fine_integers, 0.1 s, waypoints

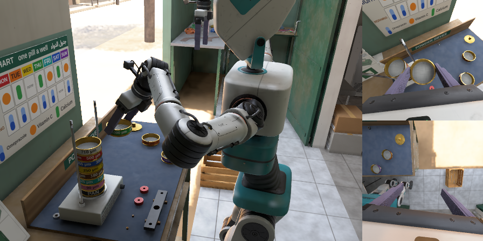R 373 -415 1279, 0 0 -100, 0 -100 0, 128. L 449 274 1137, 57 -10 -82, -18 -98 0, 82. Base. Camera -41 1078 1596, 29 -86 -43, -94 -33 3
37279,-41460,127902,-31410,0,-3,12800,44872,27435,113668,29308,-2620,9286,8189,0,0,0

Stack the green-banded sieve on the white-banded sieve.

37281,-41450,127923,-31417,6,-6,12800,44375,32720,114708,29935,-38,9429,7198,-7,0,1
